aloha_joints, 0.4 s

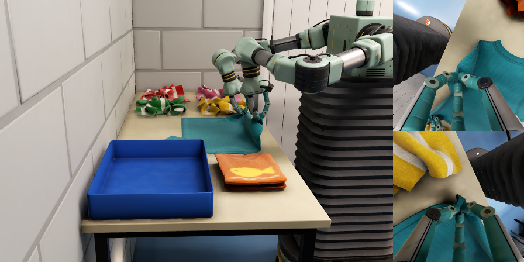R joints 73 26 -81 86 -131 126 77, 452 -125 42, -37 -1 -93, -45 87 18, 3, tips 0 -5 146, 9 6 145, -9 8 146. L joints 77 36 -75 103 -135 130 77, 445 169 107, -20 -1 -98, 53 84 -12, 2, tips 0 7 147, 7 -7 147, -9 -6 146. Torso joints 322. Base. Camera 751 1538 506, -6 -95 -31, -100 6 1
[1.337, 0.629, -1.311, 1.804, -2.357, 2.267, 1.351, 0.02, 0.000, 0.007, 0.147, 0.007, -0.007, 0.147, -0.009, -0.006, 0.146, 1.278, 0.447, -1.422, 1.503, -2.289, 2.205, 1.350, 0.02, 0.000, -0.005, 0.146, 0.009, 0.006, 0.145, -0.009, 0.008, 0.146, 0.322, 0.000, 0.000, 0.000]

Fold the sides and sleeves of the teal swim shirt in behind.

[1.322, 0.642, -1.301, 1.854, -2.358, 2.270, 1.385, 0.33, 0.000, -0.027, 0.120, -0.030, 0.018, 0.107, 0.028, 0.016, 0.109, 1.265, 0.463, -1.415, 1.551, -2.287, 2.210, 1.380, 0.30, 0.000, 0.027, 0.120, -0.025, -0.014, 0.112, 0.029, -0.016, 0.108, 0.322, 0.010, 0.000, 0.000]
